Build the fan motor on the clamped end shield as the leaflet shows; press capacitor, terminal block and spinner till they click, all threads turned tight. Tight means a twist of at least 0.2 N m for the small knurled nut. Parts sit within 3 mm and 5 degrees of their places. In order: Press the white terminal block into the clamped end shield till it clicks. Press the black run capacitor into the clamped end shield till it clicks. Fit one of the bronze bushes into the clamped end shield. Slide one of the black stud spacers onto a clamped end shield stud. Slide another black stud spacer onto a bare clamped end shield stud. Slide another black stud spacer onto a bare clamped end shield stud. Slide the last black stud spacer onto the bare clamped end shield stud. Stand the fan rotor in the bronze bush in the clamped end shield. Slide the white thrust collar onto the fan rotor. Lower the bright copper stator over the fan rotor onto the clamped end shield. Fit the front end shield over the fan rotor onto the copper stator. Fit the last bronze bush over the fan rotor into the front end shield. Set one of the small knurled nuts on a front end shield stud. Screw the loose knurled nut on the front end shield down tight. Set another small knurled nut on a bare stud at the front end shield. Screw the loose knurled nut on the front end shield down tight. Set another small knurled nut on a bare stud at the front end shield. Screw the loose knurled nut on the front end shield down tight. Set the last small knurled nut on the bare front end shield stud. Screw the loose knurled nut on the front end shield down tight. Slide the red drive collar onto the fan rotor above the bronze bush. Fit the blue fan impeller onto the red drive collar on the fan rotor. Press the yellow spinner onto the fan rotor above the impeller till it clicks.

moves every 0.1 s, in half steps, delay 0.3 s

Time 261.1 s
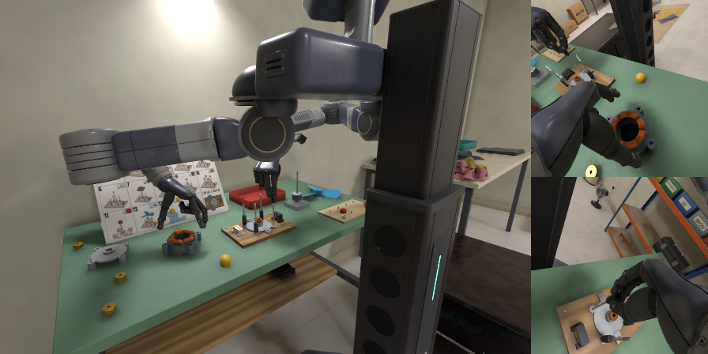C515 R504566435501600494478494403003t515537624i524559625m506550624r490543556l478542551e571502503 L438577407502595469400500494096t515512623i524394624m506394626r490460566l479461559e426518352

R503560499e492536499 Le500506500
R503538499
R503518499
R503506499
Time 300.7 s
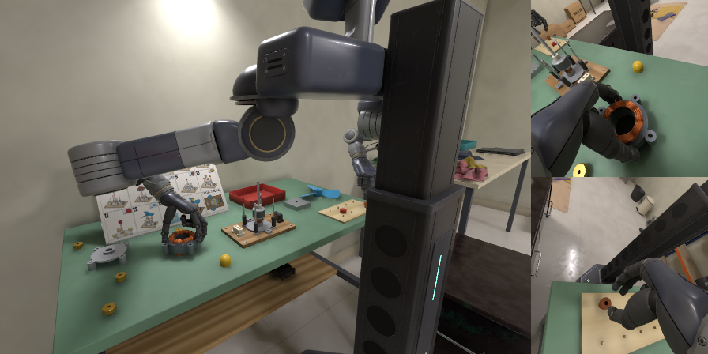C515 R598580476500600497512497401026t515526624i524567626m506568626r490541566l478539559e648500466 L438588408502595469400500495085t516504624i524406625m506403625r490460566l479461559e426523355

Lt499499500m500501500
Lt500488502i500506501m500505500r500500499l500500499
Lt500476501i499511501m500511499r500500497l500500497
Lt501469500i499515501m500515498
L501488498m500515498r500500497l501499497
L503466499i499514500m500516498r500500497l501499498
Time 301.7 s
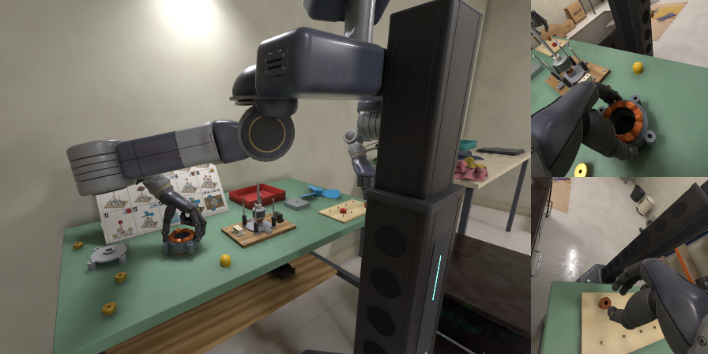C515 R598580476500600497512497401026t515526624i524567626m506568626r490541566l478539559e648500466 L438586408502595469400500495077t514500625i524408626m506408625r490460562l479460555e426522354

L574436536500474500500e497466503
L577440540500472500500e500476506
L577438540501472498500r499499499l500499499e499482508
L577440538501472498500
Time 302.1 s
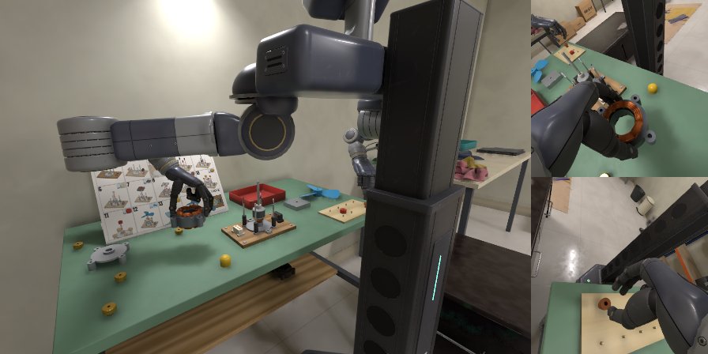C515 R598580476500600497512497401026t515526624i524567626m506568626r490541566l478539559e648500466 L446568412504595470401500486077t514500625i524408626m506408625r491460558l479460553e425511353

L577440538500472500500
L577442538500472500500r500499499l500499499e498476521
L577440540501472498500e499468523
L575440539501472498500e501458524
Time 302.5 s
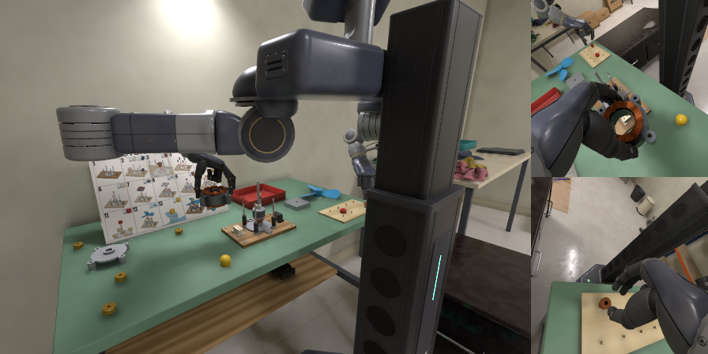C515 R598580476500600497512497401026t515526624i524567626m506568626r490541566l478539559e648500466 L463556421510595471406500465077t515500625i524408626m506408625r490458557l479459552e425507354

L576448537503472499500e501470529
L576462537503472499500e500482532
L559496530501478498500e495514533
L528540516501488498500
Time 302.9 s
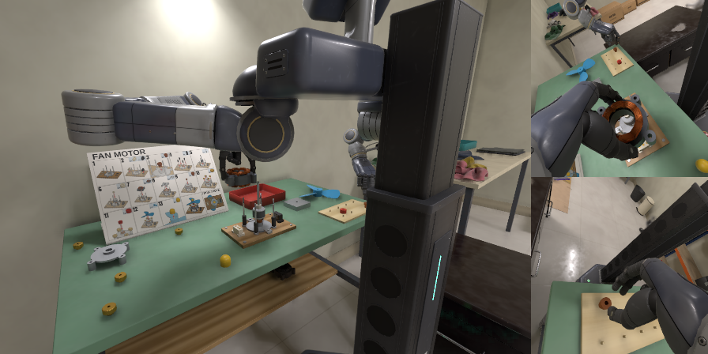C515 R598580476500600497512497401026t515526624i524567626m506568626r490541566l478539559e648500466 L480544430516595473415499447077t515500625i524408626m506408625r490458556l478458551e425500359

L507566505
L498572499
L499562497e497532497
L502544496e499520502
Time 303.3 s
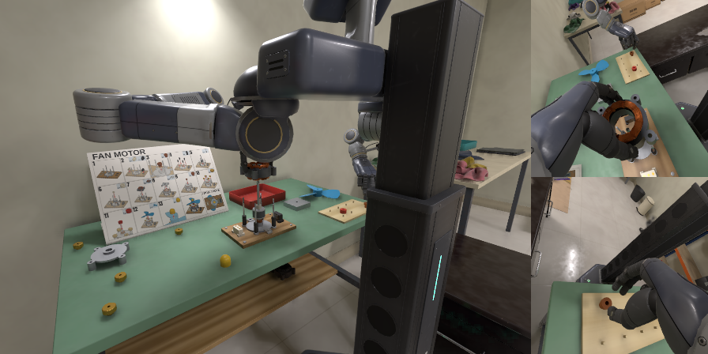C515 R598580476500600497512497401026t515526624i524567626m506568626r490541566l478539559e648500466 L492544436520595476424500434077t515500625i524408626m506408625r490458556l478458551e425501365

L501524498e500510500
hold
hold
L501494498
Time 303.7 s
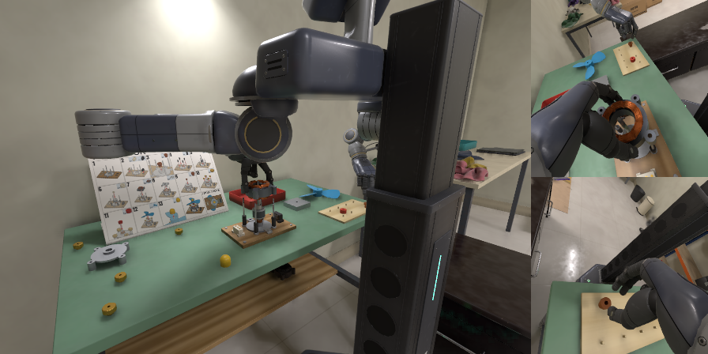C515 R598580476500600497512497401026t515526624i524567626m506568626r490541566l478539559e648500466 L492559436521595476425500434077t515500625i524408626m506408625r490458556l478458551e424509365

hold
Rt500492500i500508500m501508500 L499496497
Rt500491500i500510500m501509500 L496498500501498498500
L496502500502498496500
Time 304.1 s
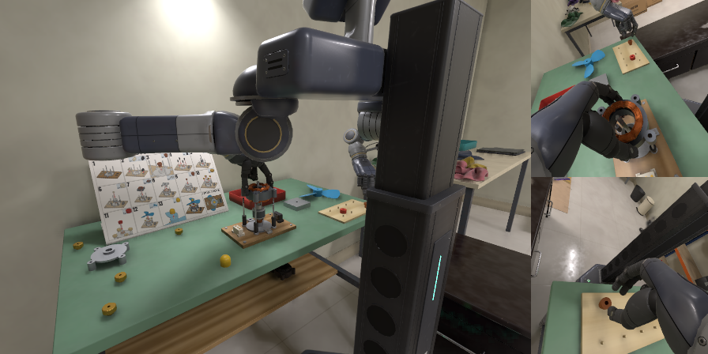C515 R598580476500600497512497401026t515526624i524567626m506568626r490541566l478539559e648500466 L492560437520595477425500434077t515500625i524408626m506408625r490458556l478458551e424510365

Rm500503500 L498502499
L501502498
L501500498
L501498498
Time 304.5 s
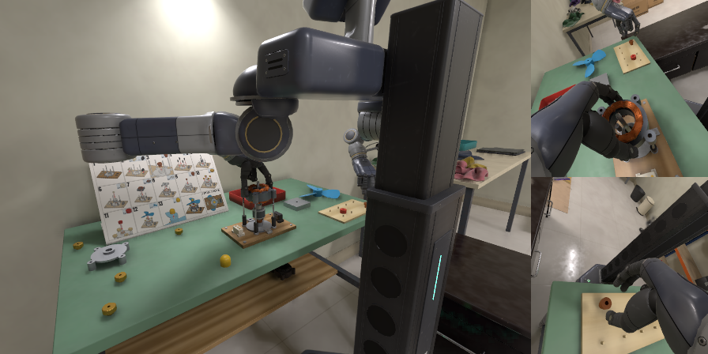C515 R598580476500600497512497401043t515518624i524576626m507576626r490541566l478539559e648500466 L492561437522595477425501434077t515500625i524408626m506408625r490458556l478458551e424511364

hold
hold
hold
hold
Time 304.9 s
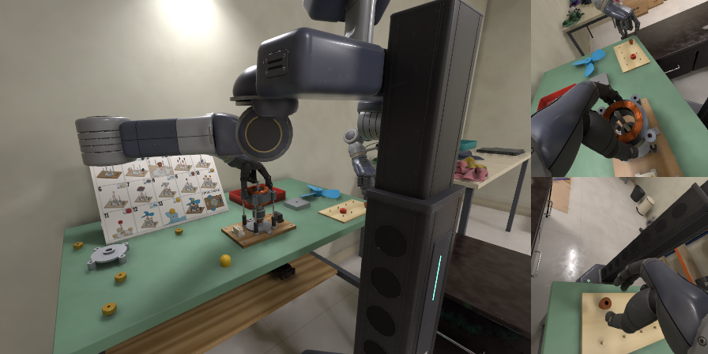C515 R598580476500600497512497401045t515517624i524577626m507577626r490541566l478539559e648500466 L492563437522595477425502434077t515500625i524408626m506408625r490458556l478458551e424512364

Lt503472500r500499500
R502500496
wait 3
L501516498
L501540498e502522505
R501498498 L501554498e502524505
L501554498e504530506
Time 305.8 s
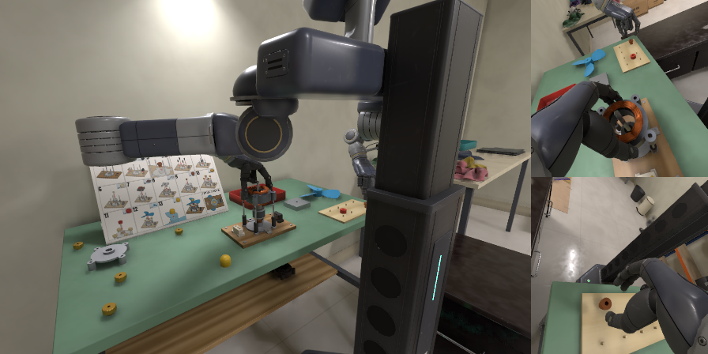C515 R598580476500600497512497401045t515517624i524577626m507577626r490541566l478539559e648500466 L492563437522595477425502434077t515500625i524408626m506408625r490457556l478458551e424512364

L500540500e503524503
L501520498e501508503
L501504498
hold
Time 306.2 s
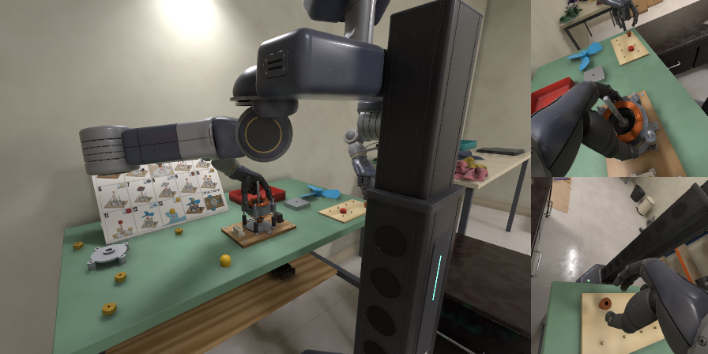C515 R598580476500600497512497401045t515517624i524577626m507577626r490541566l478539559e648500466 L492575437522595477425501434077t515501625i524408626m506408625r490457556l478458551e425518365

hold
L501500498t502479501i499510501m500512499
L501498498t500493501i499503500m500504500
Lt500501500i500499500m500499500
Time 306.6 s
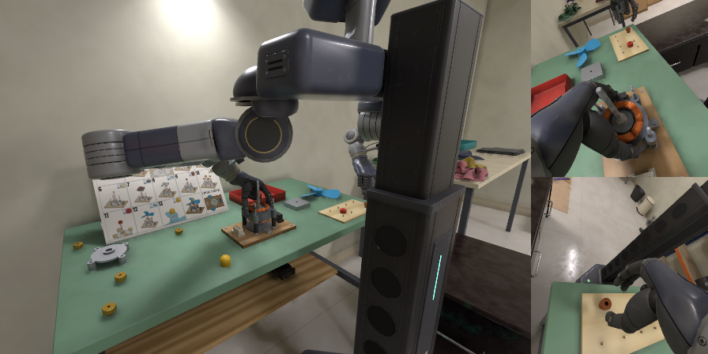C515 R598580476500600497512497401045t515517624i524577626m507577626r490541566l478539559e649500466 L492578437522595477425501434077t516501625i524408626m506408625r490457556l478458551e425519365

L501494498t500502500i500498500m500498500
L499478497t500502500i500497500m500497500
L499460497t500503500i500496500m500496500
L502434496t500507499i500492500m500488500r500502503l500502504e497468497
L500412496t500507499r500501503l500501503e497454497
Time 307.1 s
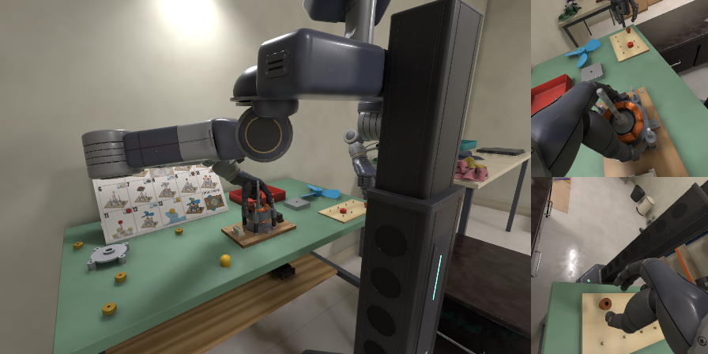C515 R598580476500600497512497401045t515517624i524577626m507577626r490541566l478539559e648500466 L492577437522595477425501434083t515504625i524406626m506407626r490457556l478458551e425519365

Re499498502 L486404492501502503500i500493499r500502506l501502506e498452488
Re499496502 L469412485501504503500l500501503e501460477
L441442474503506503500r500500502l500500503e504482458
L418478462505508504500r500500502l500500502e508502443
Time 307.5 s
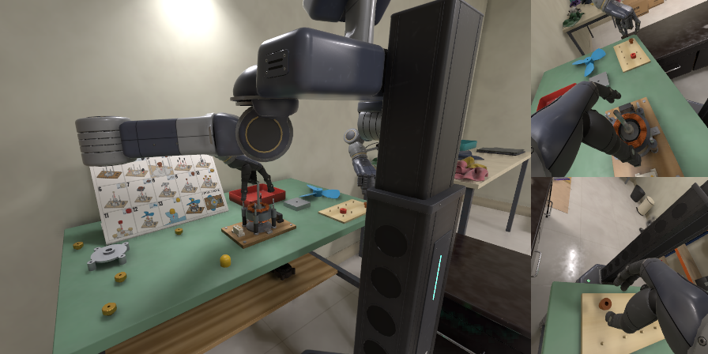C515 R598580476500600497512497401045t515517624i524577626m507577626r490541566l478539559e648500466 L491561437522595478425502434096t515511623i524398625m506395626r490458559l478460554e424512364

L409506459505508504500l501501502e510516439
L406524460507510505500t500501500r500500502l501501502e512524444
L406532460506510507500r500500502e512524453
L408534461506510507500e513522458
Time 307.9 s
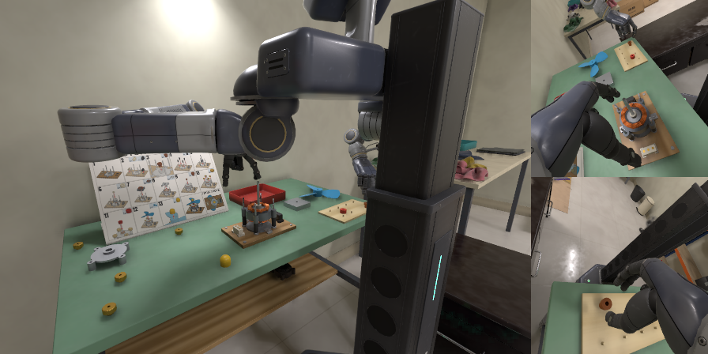C515 R598580476500600497512497401045t515517624i524577626m507577626r490541566l478539559e648500466 L477551431518596480422501437096t515512623i524394624m506394626r490459563l478460558e425508355

L408532461506510507500e512518464
L408532461506508507500r500501501e511516472
L411532459506508507500e510512476
L411530459507510505500e509516484
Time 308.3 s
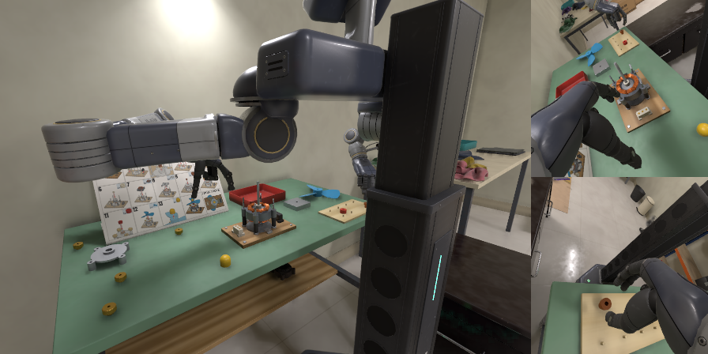C515 R598580476500600497512497401045t515517624i524577626m507577626r490541566l478539559e648500466 L456558423513598484418502443096t515513623i524394624m506394626r490459565l479461559e428513343

L408530461507510505500e506516491
L408532461506508507500e504510495
L410532461506508507500e498506504
L410530461507510505500e495506511
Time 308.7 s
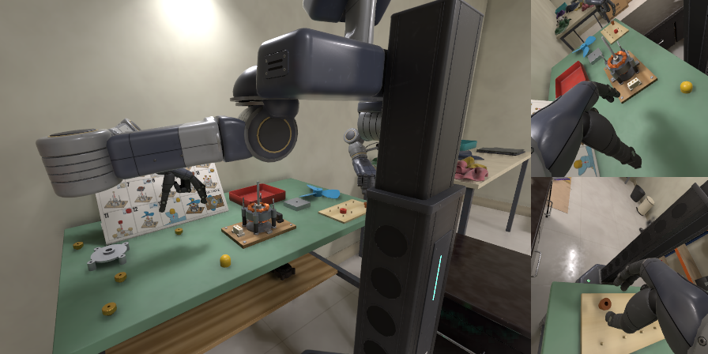C515 R598579476500600497512497401045t515517624i524577626m507577626r490541566l478539559e648500466 L436565414508599489414502449096t515512623i524394624m506394626r490460566l479461559e430517338

L410530461507510505500e492508519
L410530461506508507500e490504524
L410530461506508507500e491504529
L414530463509510506500e486504540
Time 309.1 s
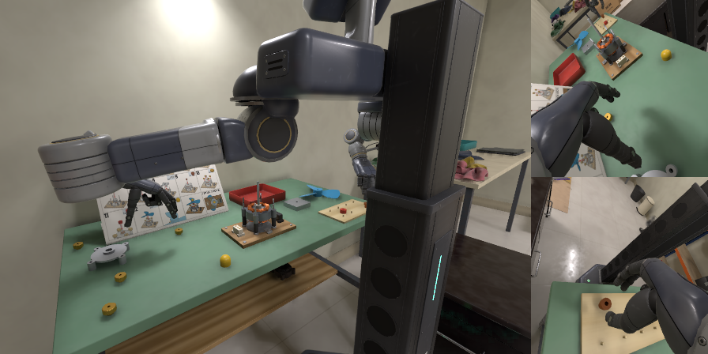C515 R598580476500600497512497401045t515517624i524577626m507577626r490541566l478539559e648500466 L415572406505600494411501455096t515512623i524394624m506394626r490460566l479461559e430519338

L430524471507508505500e489502539
L452516480503504503500e491500533
L476506490501502503500
hold
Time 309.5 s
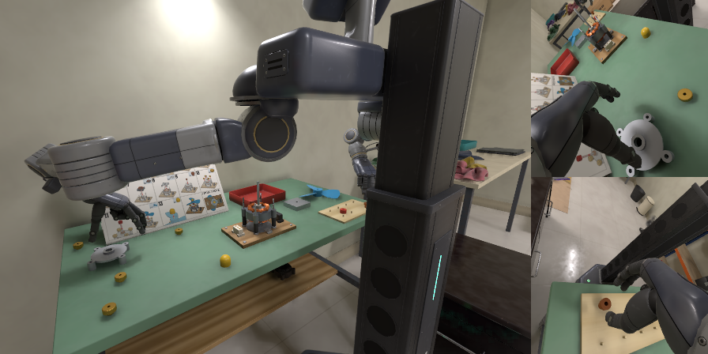C515 R598580476500600497512497401045t515517624i524577626m507577626r490541566l478539559e648500466 L396579398501600500408501460096t515512623i524394624m506394626r490460566l479461559e428520344

hold
hold
L500512500499502502500
L500526500
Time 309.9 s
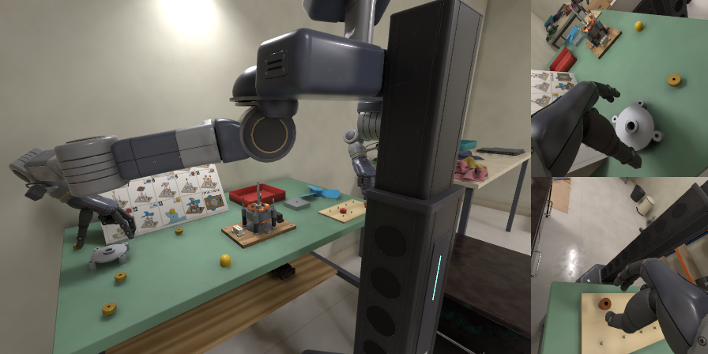C515 R598580476500600497512497401045t515517624i524577626m507577626r490541566l478539559e648500466 L391581396500600501408501462096t515512623i524394624m506394626r490460566l479461559e427520348

L502532501500502500500
L502532501
L503528499
L503524499
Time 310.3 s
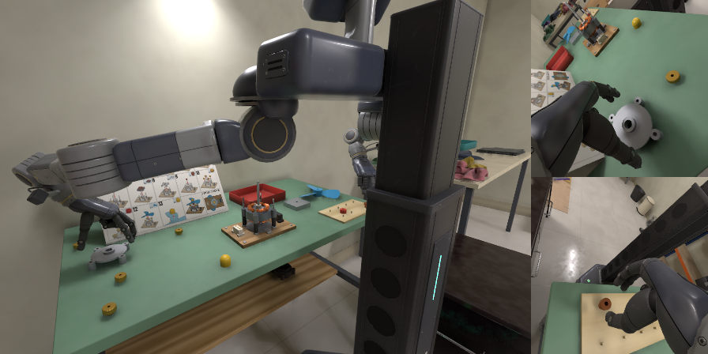C515 R598580476500600497512497401045t515517624i524577626m507577626r490541566l478539559e648500466 L391584396500600500407500463096t515512623i524394624m506394626r490460566l479461559e427522349

L501514498
hold
hold
hold
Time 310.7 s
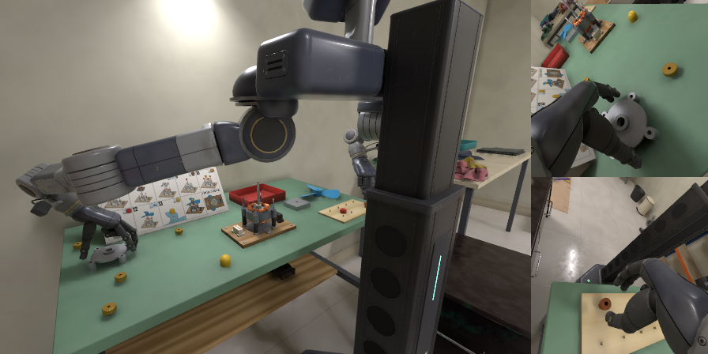C515 R598580476500600497512497401045t515517624i524577626m507577626r490541566l478539559e648500466 L391591396500600500407500463096t515512623i524394624m506394626r490460566l479461559e427525351

Lt500495501i500509501m500504499
hold
Lt500495501i500508501m500505500
Lt500493500i500506500m500506500
Li500506500m500506500
Lt500495500i500505500m500506500
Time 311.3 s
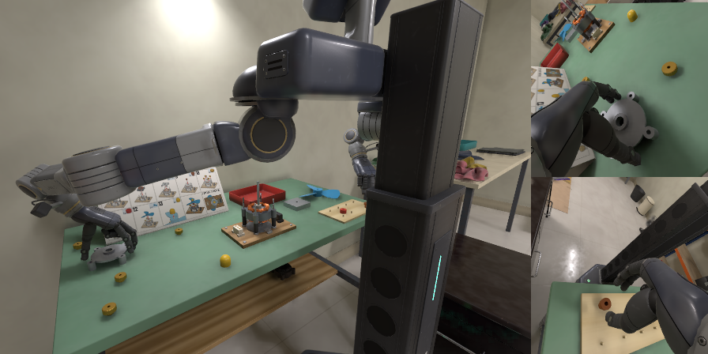C515 R598580476500600497512497401045t515517624i524577626m507577626r490541566l478539559e648500466 L391591396500600500407500463094t515508624i524402625m506398625r490460566l479461559e427526351

Lt500499500i500501500m501506500
Lm501506500
Lm500505500
Lt500494501i500503500m500501500
